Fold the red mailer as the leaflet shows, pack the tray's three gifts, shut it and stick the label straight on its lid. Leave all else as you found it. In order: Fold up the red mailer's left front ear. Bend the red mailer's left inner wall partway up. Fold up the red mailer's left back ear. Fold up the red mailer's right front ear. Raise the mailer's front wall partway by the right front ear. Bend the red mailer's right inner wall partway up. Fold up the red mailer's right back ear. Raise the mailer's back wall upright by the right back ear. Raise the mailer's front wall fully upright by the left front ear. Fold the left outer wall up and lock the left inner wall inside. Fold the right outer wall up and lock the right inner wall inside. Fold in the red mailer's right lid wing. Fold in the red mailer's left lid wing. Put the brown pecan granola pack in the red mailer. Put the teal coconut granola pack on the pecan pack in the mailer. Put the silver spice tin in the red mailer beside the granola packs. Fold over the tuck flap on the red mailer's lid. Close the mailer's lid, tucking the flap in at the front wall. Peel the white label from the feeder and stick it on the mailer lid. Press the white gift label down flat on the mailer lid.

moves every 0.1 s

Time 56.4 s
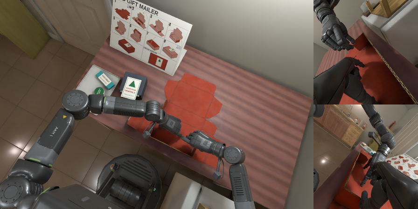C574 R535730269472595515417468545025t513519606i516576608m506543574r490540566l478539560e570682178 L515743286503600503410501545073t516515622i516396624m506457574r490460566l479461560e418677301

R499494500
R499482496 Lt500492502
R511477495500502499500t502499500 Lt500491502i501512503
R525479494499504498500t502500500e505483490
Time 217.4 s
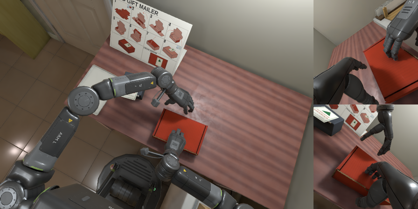C574 R513726269501600502541497591075t515504625i521593625m505595624r487589622l473590609e566684199 L520717309495600494408498540096t516512623i521403627m504394625r488393622l472395602e433647296

R498495498497500501500i500495500m499495501 L470476501511501509500i500491497e481466504
R501482498i500494500m499494501 L474481500509501508500e484474502
R517472501503500498500m500495501 L484488500505501505500
R535473501509500496500i501500500
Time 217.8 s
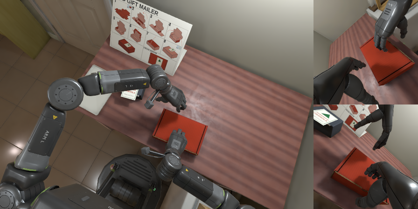C574 R513722268500600501541499591070t515504625i521588625m504590625r487589622l473590609e568680198 L510710311485599506410484540096t516512623i521398625m504394625r488393622l472395602e426636297

R545478500512500495500i500502500
R548481499513500495500
R543484500512500495500e509481455
R534487500509500496500e505484465
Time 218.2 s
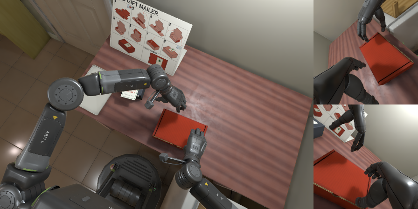C574 R535713269508598519540479589070t515504625i521589625m504589626r487589622l473590609e573673178 L510709310484598507410483540096t516512623i521398625m504394625r488393622l472395602e426636297

R519492501505500497500
R506496501
L498499500
hold
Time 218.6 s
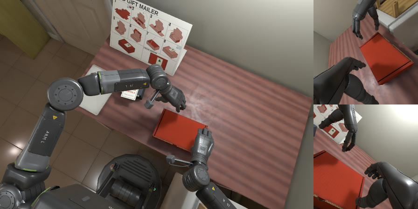C574 R540711270511597523539474588070t515504625i521589625m504589626r487589622l473590609e573671173 L510709311484599507410483540096t516512623i521398625m504394625r488393622l472395602e426636298

hold
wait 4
L498499499
Li501496499r500507501l500501501
Li502496499m501500500r500533498l501515506
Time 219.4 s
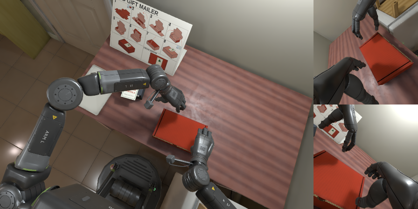C574 R540711270511597523539474588070t515504625i521589625m504589626r487589622l473590609e573671173 L510709310484599507410483540096t516512623i521397625m504394625r488395622l472395602e426636298

L498499500i503497499m502500500r501561474l505548502
Lr502553453l508562476
Lr501527452l505544453
Lr500504474l502515460
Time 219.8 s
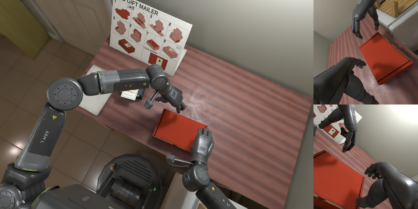C574 R540711270511597523539474588070t515504625i521589625m504589626r487589622l473590609e573671173 L509709310484599507410483540096t515512623i524394624m506394625r489460573l479463570e426636298

Lr501501493l500500482
Lr501500498l500498496
R500499500499496500500t500495500i500505500m500506500r500506500l499506498 L497499499500500497500t500495501i500508501m500505500r501500496l500499497
R503499500497490499500t500489500i500511500m500511500r500512500l500508497 L492499500499499489500t500490501i500514501m500511500l500500498
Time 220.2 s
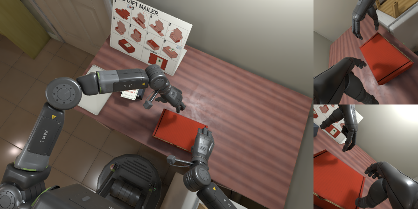C574 R540711270510597523536476590076t515501625i521593625m504593626r487593622l472593608e573670173 L509710310487599507410486540095t516509624i524400625m506397625r490459567l478461560e425636298

R505498501496485497500t500485499i500512500m500515500r500514500l500511495 L487498500498499483500t499488501i500514500m500512500r500500498
R506498503496483497500t500489498m500511499l499510495 L484499500497499480500t499487500i500512500m500512500
R506498503495482498500i500505499r500506499 L484499500497498480500t500488500i500512500m500512500
R507498503495482498500m500502500 L485500500497496481500t500488500i500513500m500512500
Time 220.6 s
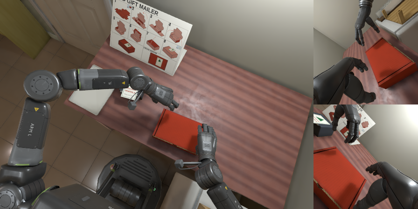C574 R543711271508598518511481598096t515488623i521604625m504606625r487606622l472604602e574667169 L504709311515599503408513538062t515493624i524418625m506413625r490460566l478461560e407640304

R508498504496482497500 L485500499497494482500t500488500i500512500m500512500
R507499504496483497500 L484501499498493482500t500489500i500512500m500512500
R507498505495483498500 L483500499498492482500t500490500i500505500m500512500
R506498506495482498500 L482501499498491483500t500491500i500504500m500505500
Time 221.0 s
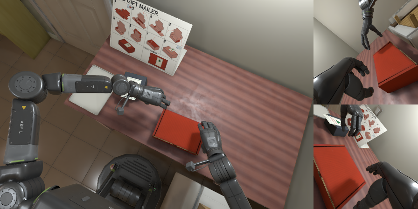C574 R547711273507599513486488598096t515488623i521605624m504606626r487607621l471605602e574665169 L499710310540592502411538527035t515479625i524430625m506429625r490460566l478461560e388649307

R506498507495482497500 L482501499498490484500t500497500m500504500
R506498507495482497500 L482501499499489484500i500501500m501500500
R506498508495482497500 L481501499500488484500t501495499i500504499m500504499r500500499l501500499
R506498508495482497500 L481501498500487485500t500499500i500501500m500502500r499500500l501500500
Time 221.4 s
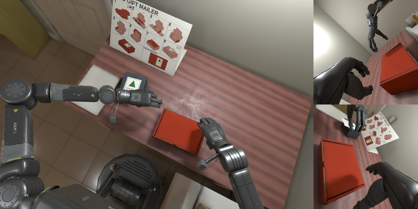C574 R550710276508599508461496592096t515488623i521605624m504606626r487607621l471605602e574665174 L493710311558581510419557512027t515475624i524433625m506432625r490460566l479461559e372662305

R505498509495482497500e500498519 L481502498500486487500t500495499i500502500m500503500
R505497509496482497500 L480501497500485488500t500501500i500498500m500500501r500500501
R505498510495482497500 L479501497500484489500m500499500
R505498510495482497500 L479501497500483490500
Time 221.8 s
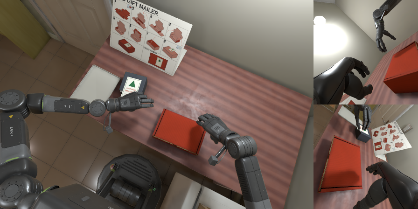C574 R553710280511599503438504578096t515488623i521605624m504606626r487607621l471605602e574664183 L485710310567570524429570495028t515475624i524432625m506432625r490460566l479461560e360673299

R504498511495483498500 L480501498501483491500e485512490
R504498511495483498500 L479501497501482492500
R503498512495482497500 L479501497500482493500
R502498512496482497500 L478501497500481495500
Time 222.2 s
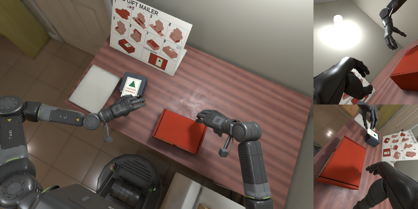C574 R555710285513599499420511559096t515488623i521605624m504606626r487607621l471605602e572665196 L476711311566562542441577478028t515475624i524431625m506431625r490460566l479461560e355678295

R502499512496483497500 L478500497500481496500
R502499512495483497500 L478500497499481497500
R501499510496486497500 L479500498498481497500
R500499505498492499500 L480501499498481498500e505510499
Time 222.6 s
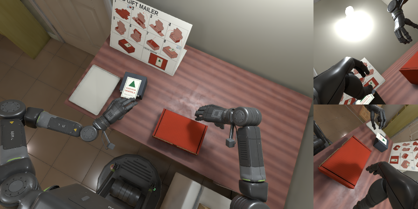C574 R555710290517598496410517540096t515488623i521605624m504606626r487607621l471605602e568664208 L467711311555561557453579461028t515475624i524431625m506431625r490460566l479461560e353683292

L480502499497480498500
L482503499497480499500
L484506500496481500500
L488508502495481501500
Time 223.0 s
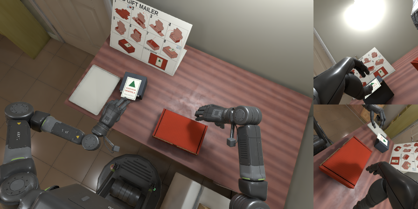C574 R556710290517598496409517539096t515488623i521605624m504606626r487607621l471605602e567664209 L459713311538564567467577446028t515475624i524431625m506431625r490460566l479461560e357689292

L492511504494481501500
L496513506494481501500e528518503
L498512504495485501500
L499505502498492501500
